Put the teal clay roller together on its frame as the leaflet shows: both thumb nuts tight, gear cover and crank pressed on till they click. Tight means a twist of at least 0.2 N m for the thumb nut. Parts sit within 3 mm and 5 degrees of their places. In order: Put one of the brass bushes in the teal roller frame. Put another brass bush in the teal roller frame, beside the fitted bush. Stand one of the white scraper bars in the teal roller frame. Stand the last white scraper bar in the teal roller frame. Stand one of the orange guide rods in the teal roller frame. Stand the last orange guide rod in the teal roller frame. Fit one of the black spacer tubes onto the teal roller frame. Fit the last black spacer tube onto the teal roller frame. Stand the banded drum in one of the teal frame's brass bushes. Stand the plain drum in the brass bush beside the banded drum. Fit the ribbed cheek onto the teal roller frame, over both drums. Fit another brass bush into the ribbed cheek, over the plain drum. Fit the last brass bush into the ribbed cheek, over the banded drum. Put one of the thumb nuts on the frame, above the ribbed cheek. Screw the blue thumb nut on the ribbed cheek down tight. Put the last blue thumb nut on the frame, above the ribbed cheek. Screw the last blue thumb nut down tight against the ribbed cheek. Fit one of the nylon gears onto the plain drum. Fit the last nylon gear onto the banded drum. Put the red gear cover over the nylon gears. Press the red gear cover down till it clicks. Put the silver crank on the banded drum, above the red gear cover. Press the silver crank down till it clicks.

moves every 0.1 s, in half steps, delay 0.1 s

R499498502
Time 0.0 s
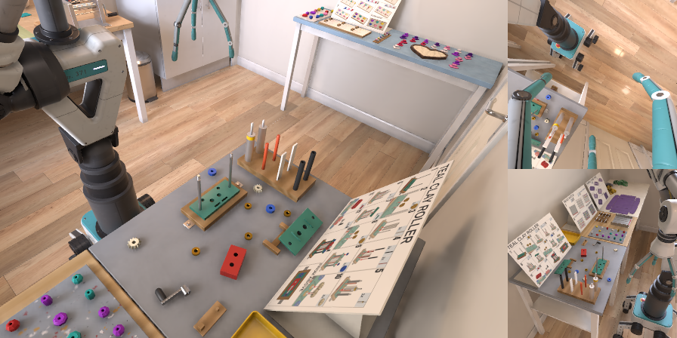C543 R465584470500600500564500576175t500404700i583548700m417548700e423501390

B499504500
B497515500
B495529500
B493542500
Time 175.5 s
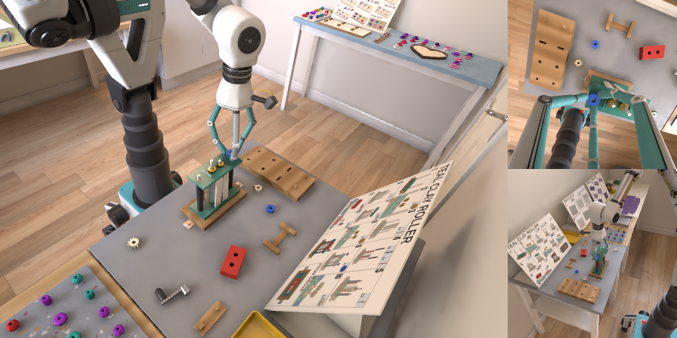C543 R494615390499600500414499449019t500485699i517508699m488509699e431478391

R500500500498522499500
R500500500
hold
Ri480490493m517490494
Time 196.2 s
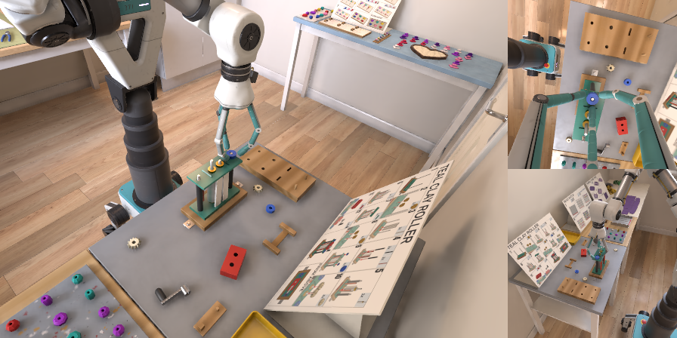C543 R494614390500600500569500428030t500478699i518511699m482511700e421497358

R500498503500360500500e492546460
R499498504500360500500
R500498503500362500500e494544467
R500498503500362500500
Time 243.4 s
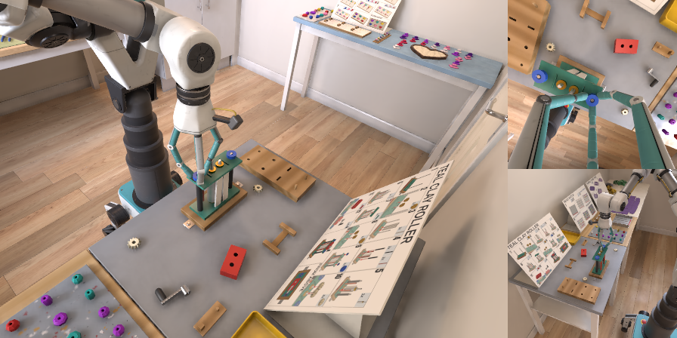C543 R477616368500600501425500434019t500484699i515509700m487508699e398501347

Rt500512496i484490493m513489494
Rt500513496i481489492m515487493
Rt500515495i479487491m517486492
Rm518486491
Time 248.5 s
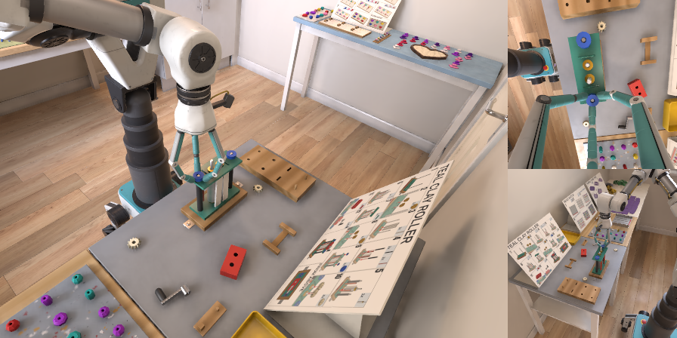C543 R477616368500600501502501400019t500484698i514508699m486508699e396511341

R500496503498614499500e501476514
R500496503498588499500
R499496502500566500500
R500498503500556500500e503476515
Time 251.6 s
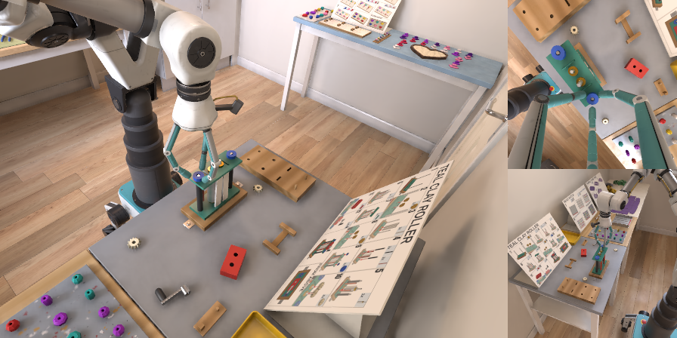C543 R477613368500600500501501400031t500478700i519511699m481511699e395509341

R501500506500382500500e497530485
R500502503500382500500
R500502503498384499500
R500506503498398499500e494524488
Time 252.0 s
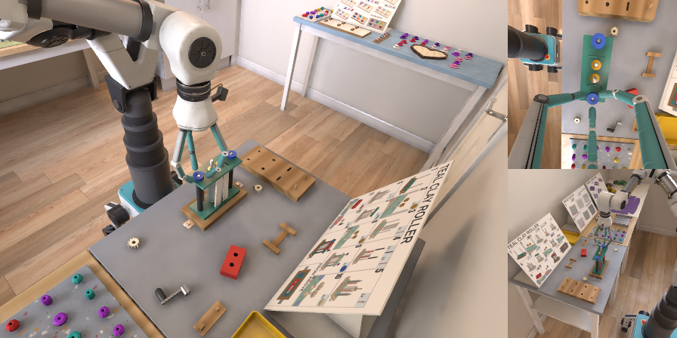C543 R477614368500600500565500424031t500478700i519511699m481511699e394514339

R500508503500420500500
R500508503500450500500
R500504503500474500500
hold
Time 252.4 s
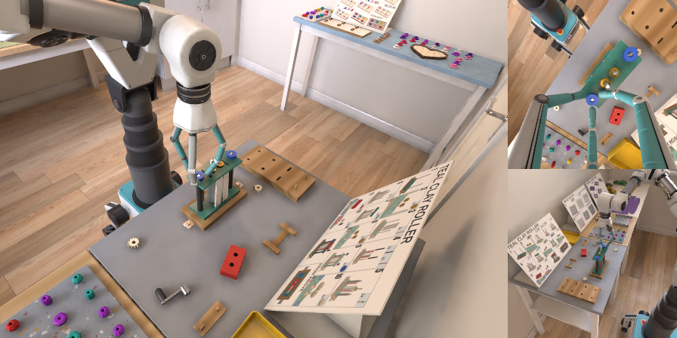C543 R477615368500600500588500452031t500478700i519511699m481511699e394517338

hold
hold
Rt500501500
Rt500505500i496498500m503498500
Rt500505500
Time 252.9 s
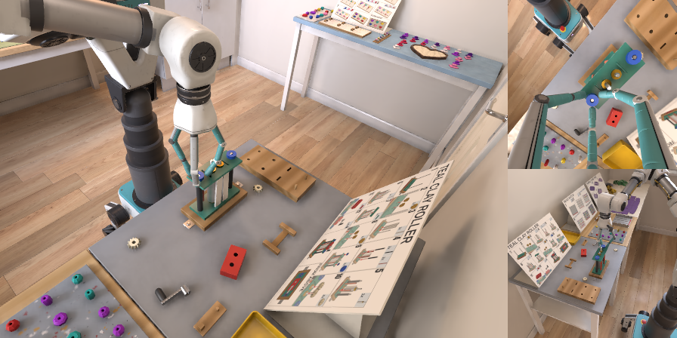C543 R477616368500600500589500454030t500479700i519511699m481511699e394517338

Rt500505500i496498500m503498500
Rt500501500i499500500m503498501
Rm503498501
Rm504498500
Rt500506498i494496498m505497498
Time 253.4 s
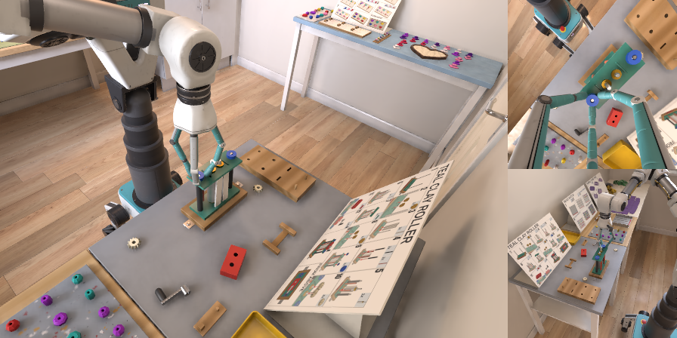C543 R477616368500600500589500454020t500484699i515508699m486508700e394517338

Rt500512496i486492495m512493495
Rt500514495i484491494m514492494
Rt500513496
R500498503500528500500m514492494
R500496503500572500500i484492494m515491494e501490506
R500496503500610500500t500513496
R500496503499628502500i483492494m515490494e501476511
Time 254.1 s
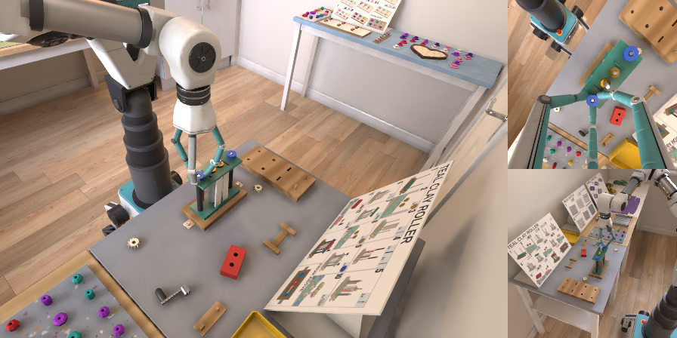C543 R477616368500600500575500434019t500484699i515508699m487509699e395515338

R500498503500634500500i482492494m515489494
R500498503500636500500m515489493e501472514
R500498503500638500500t500514496m516489493
R500496503499636502500t500516495i480491492m518488492
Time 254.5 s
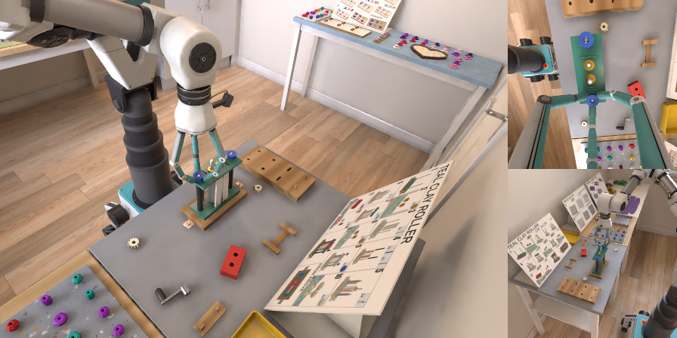C543 R477616368500600501506501400019t500484699i515508699m486508699e395510341

R500496503499620502500t500517494i478490491m520487491
R499498502500592500500e500482510
R499496502498570499500i479490492
R497498503498556499500e501478514
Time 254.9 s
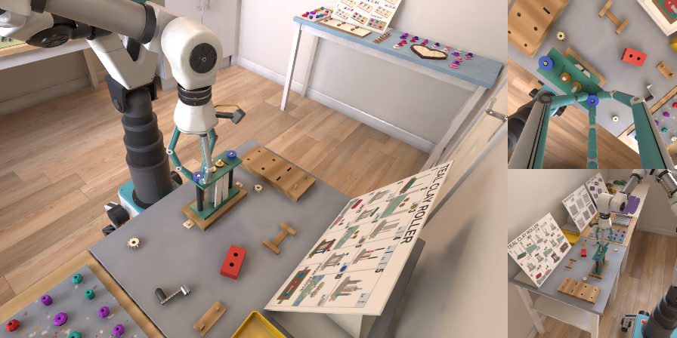C543 R477616368500600501439500421019t500485699i514508699m486508699e396507343

R499498507500552500500e521434548
R499498504500544500500e535398580
R499496502500528500500e532414572
hold
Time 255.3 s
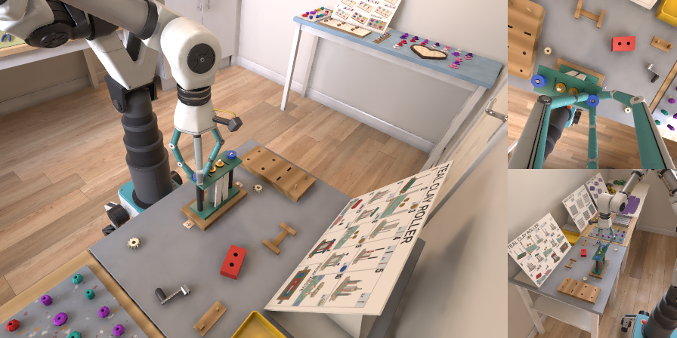C543 R477616368500600501421500438019t500485699i515508699m487509699e401493353

R499496502500504500500
R499496502t500515495i478491491m519485491
hold
Rt500513496i482493494m516488493
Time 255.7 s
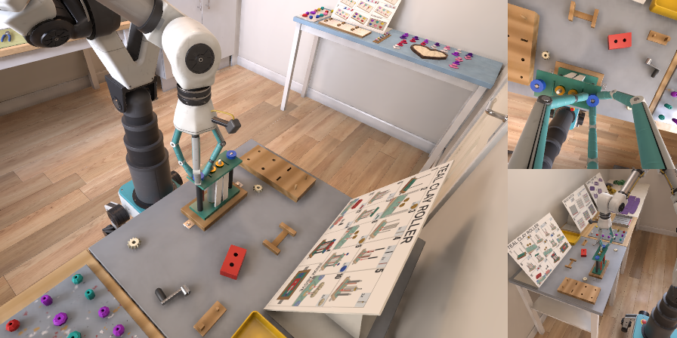C543 R477616368500600501419500441019t500485699i514508699m486508699e402491355

Rt500505499i494497498m507496498
Rt500500499i501500500m500501500
Rt500499500i502500500m500501500
Rt500499500i502501500m499501500
Rt500499500i502501500m499501500
Rt500498500i502501500m498502500
hold
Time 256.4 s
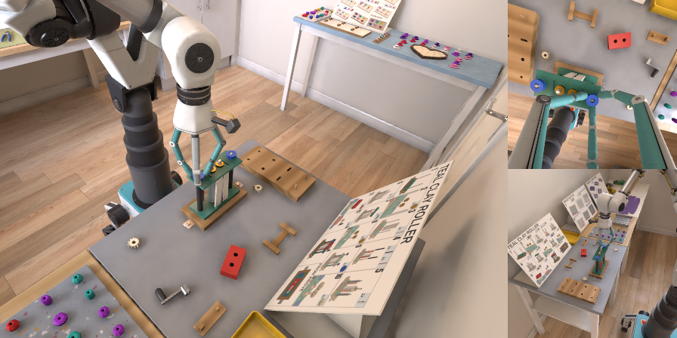C543 R477616368500600501419500441027t500481699i518510699m483510700e401491355

Rm498501500
Rt500499500i500501500
R500498503500498500500t500498500
R500494503500486500500
R500490503500468500500
R500488503500438500500
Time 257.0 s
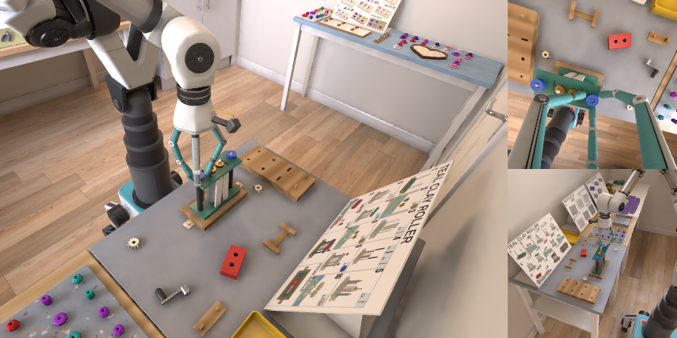C543 R477615368500600501424500435030t500478699i518511699m482511700e401492354

R499490504500410500500e471566443
R499492504500394500500e463600421
R499494502498386499500e465604425
R498494499498384499500
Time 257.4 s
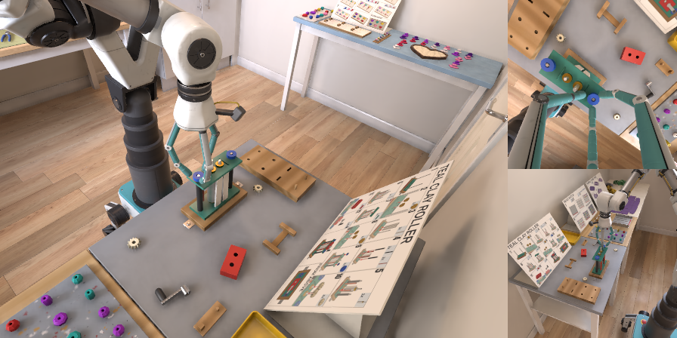C543 R477614369499600501464500407030t500478699i518511699m482511700e396505344

R499494502498384499500
R500498503500384500500
R500500503500384500500e494530485
R500502503500382500500
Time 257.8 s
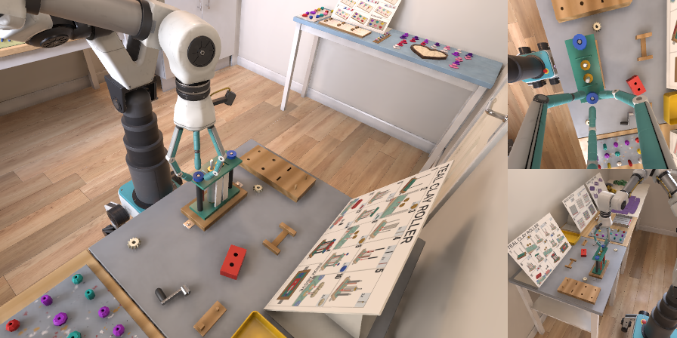C543 R477614368500600500532500405030t500478699i518511699m482511700e394513340

R500504503500384500500
R499506504500404500500e496522489
R500510503500428500500
R500506503500458500500
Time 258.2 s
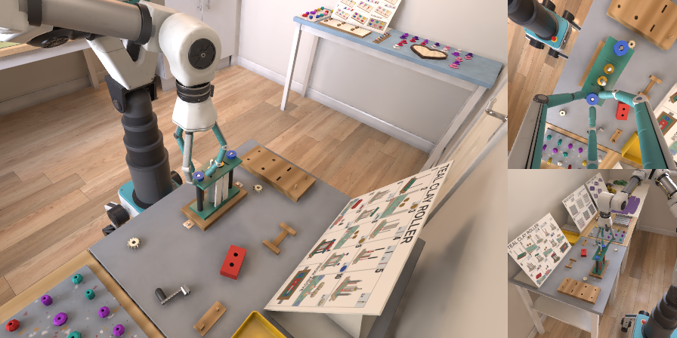C543 R477615368500600500584500446030t500478699i518511699m482511700e394516338

hold
hold
hold
hold
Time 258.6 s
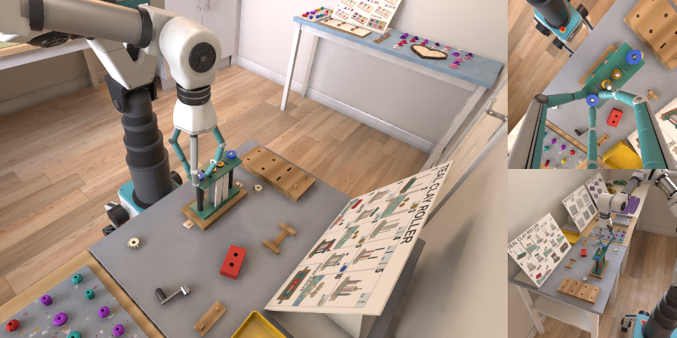C543 R477616368500600500589500454030t500478699i518511699m482511700e394517338

Rt500505500i496498500m505497500
hold
Rt500505500i496498500m505497500
Rt500505500i500499500m501499499
Rt500504498i494496498m507496497
Rt500509496i487492495m514492494
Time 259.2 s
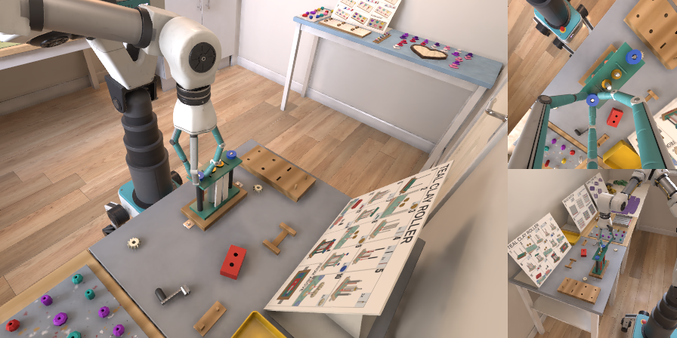C543 R477616368500600500589500454020t500484699i515509699m486508699e394517338

Rt500514495i480489492m521488492
Rt500511497i484491494m517490494
R499498504500520500500t500510497i486492495m515491495
R501498506500562500500
R501498506499602502500e502484507
R502498504499626502500
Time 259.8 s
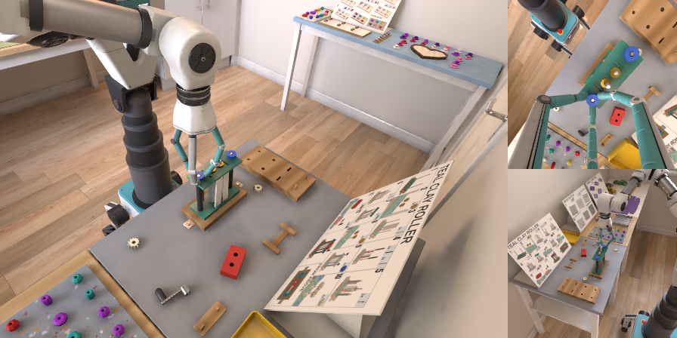C543 R477616368500600500577500436020t500484699i515508699m486508699e395516338

R502498504499634502500t500511496i483491493m517491493e503474513
R500498503498636499500t500510497i485492495m515492495
R500496503498636499500t500511497i483491494m517491494e501474514
R500498503500636500500t500513496i481490493m519490493
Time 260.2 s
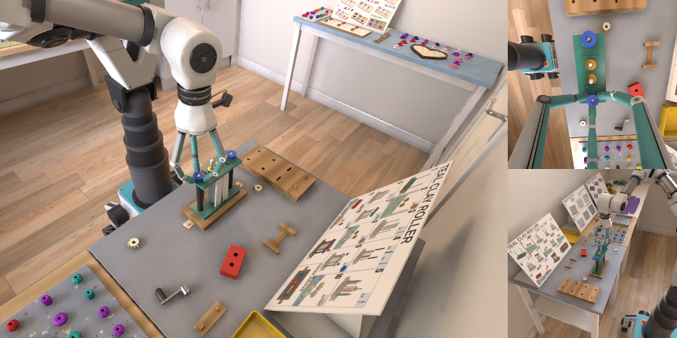C543 R477616368499600500509500400019t500484699i515508699m486508699e396511341

R502498501500624500500t500512496i483492493m517491493e501474514
R502498501500598500500t500513496i480491493m519490493
R502496501500574500500t500515495i479489491m521489491
R500498503500558500500e501486508
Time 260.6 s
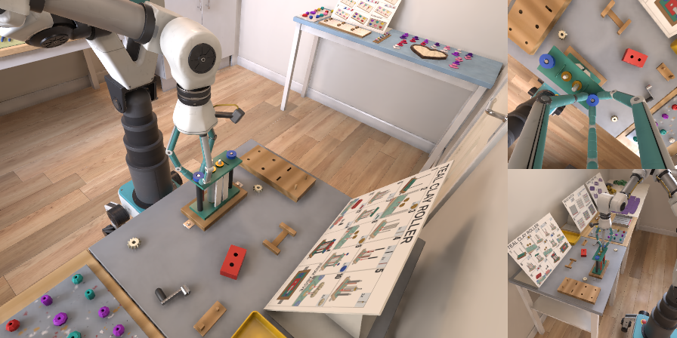C543 R477616368499600501444500417019t500484699i515508699m486508699e397507343

R501498506500552500500e514446537
R500498503498546499500e535398580
R502496501497532500500t500511497i483492494m516491494e532406578
R500496500t500509497i484494495m513492495
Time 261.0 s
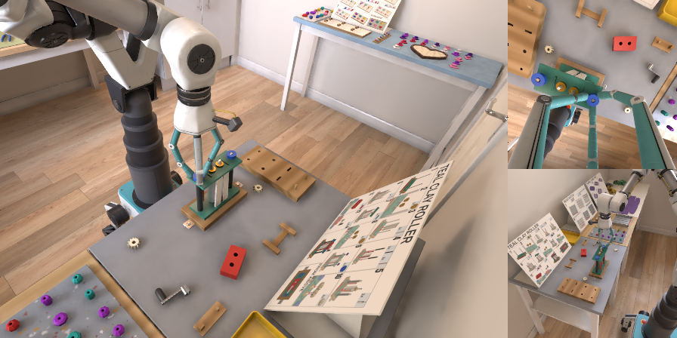C543 R477616369500600501422500438019t500485698i515508699m487508699e401494353

Ri483493494
hold
Rt500510497i483491494m517491494
hold
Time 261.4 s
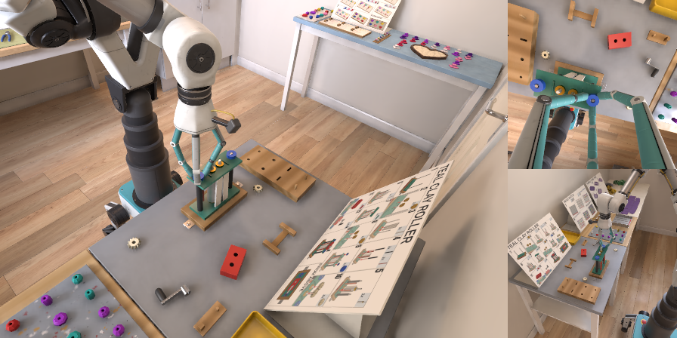C543 R477616368500600500419500441021t500483699i515509699m485508700e402492355

Rt500505499i492496498m508496498
Rt500499500i500501500m499500500
Ri501501500m499501500
Rt500499500i502501500m499501500
Rt500499500i502501500m499501500
Rt500498500m499501500
hold
Rm499501500
Rt500499500i501501500m498501500
Rt500499500
R500494503500490500500t500498500
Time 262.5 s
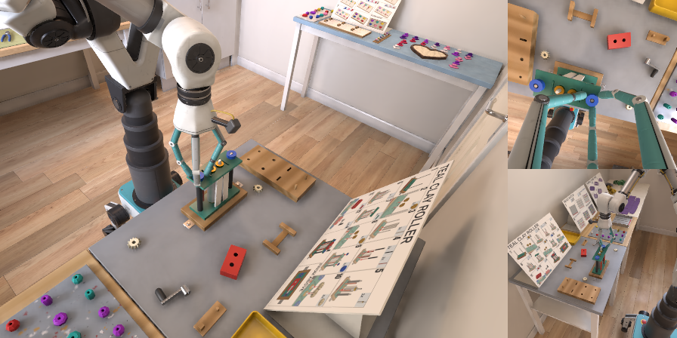C543 R477616368500600500419500441029t500479699i518511699m481511700e402492355

R500490503500474500500i501500500
R500488503500444500500
R499490504500416500500e472556449
R499490504500394500500e464590427
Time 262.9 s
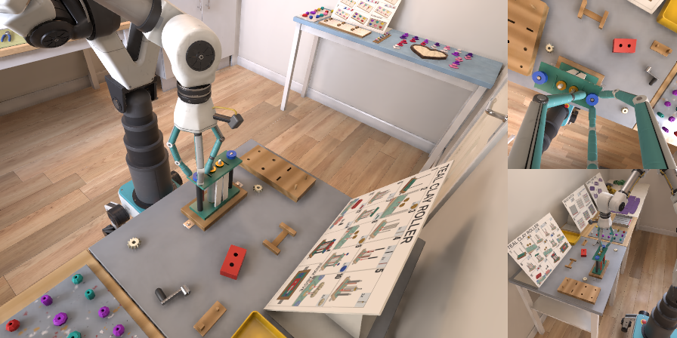C543 R477614368500600500439500421031t500478699i519511699m481511700e399495352

R499492502500386500500e465604423
R500494500500384500500
R500496500500384500500
R500498503500384500500
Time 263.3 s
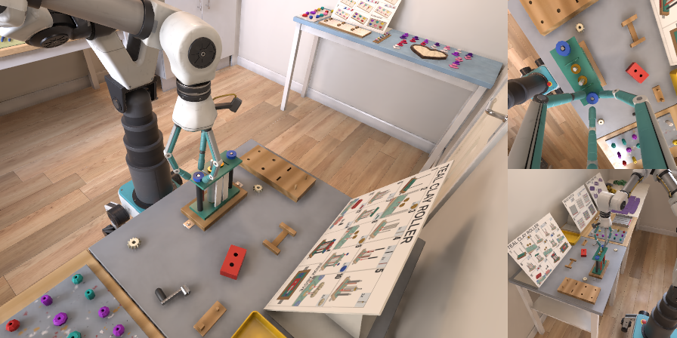C543 R477614368500600500503500400031t500478699i519511699m481511700e395509341

R500500503500384500500e493530484
R500502503500382500500
R500502503500384500500
R499506504500400500500e494526488
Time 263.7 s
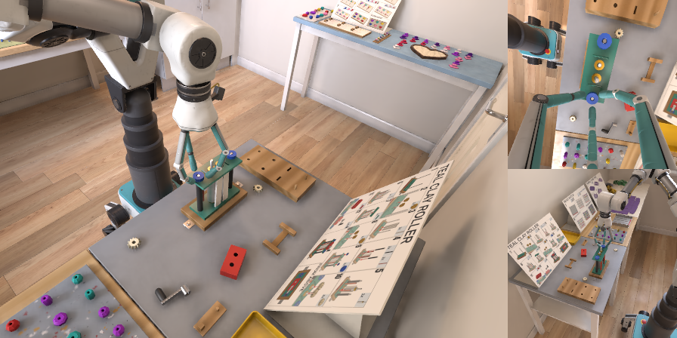C543 R477614368500600500566500425031t500478699i519511699m481511700e394514339

R499508504500422500500
R500508503500452500500
R502502504500476500500
R500500503
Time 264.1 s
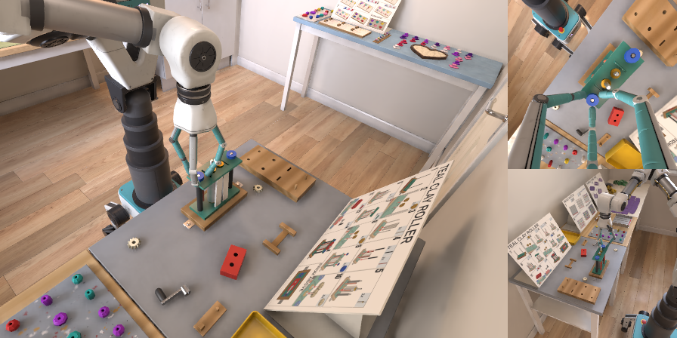C543 R477616368500600500589500454031t500478699i519511699m481511700e395517338

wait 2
Ri499500500m502499499
Rt500504500i496498500m505497499
Rm505497500
Rt500504500i496497500
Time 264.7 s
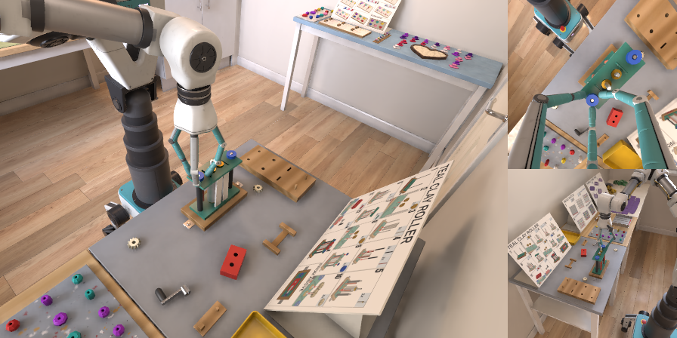C543 R477616368500600500589500454024t500481699i516510699m485509699e395517338

Rt500504500i496497500m500500501
Rt500503499i495497498m505497498
Rt500509497i487493495m514492495
Rt500510496i485492494m516491493
R500498503500502500500m515492494
R499498504500532500500t500510497m515492494
R500498503500576500500m515491494e498486506
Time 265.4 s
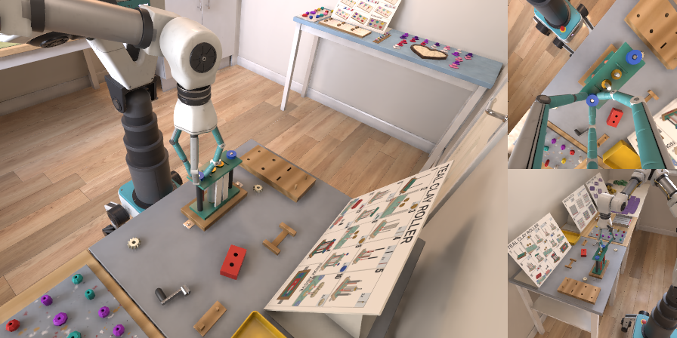C543 R477616368500600500588500453020t500483698i514508699m486508699e395517338

R500498503500612500500i484493494
R500498503500630500500t500510497m515490494e501476511
R500498503500634500500t500511497i483493494m515489494
R500496503500636500500i482493494m516489493e501472514
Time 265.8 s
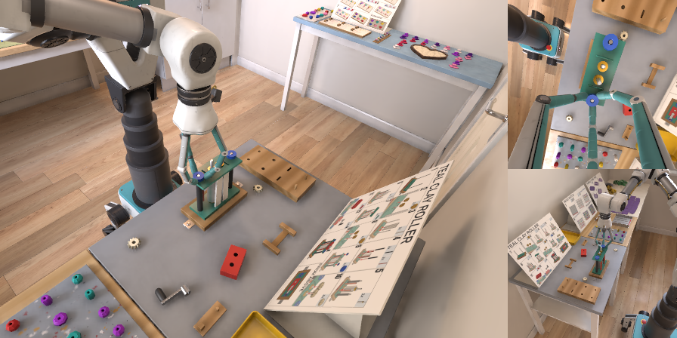C543 R477616368500600500542500409019t500483698i515507699m487508699e395513340

R500498503500636500500t500513496i480492493m519488492
R500498503499636502500t500514495i479491492m520487491
R500498503499616502500
R500498503500590500500e500482510
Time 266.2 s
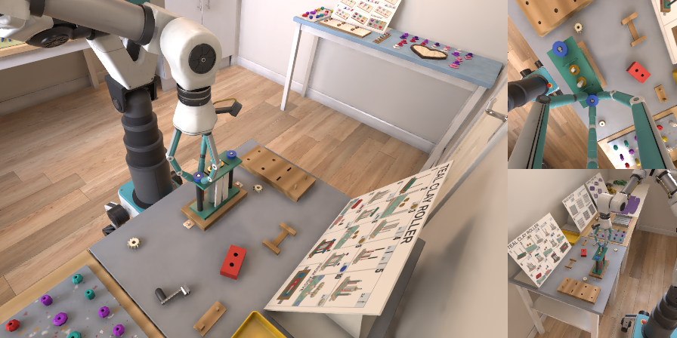C543 R477616368500600500464500407019t500484698i514508699m487508699e396508342

R500496503498568499500
R499498504498556499500e503476515
R499498507500552500500e526428554
R499498504500542500500e534398582
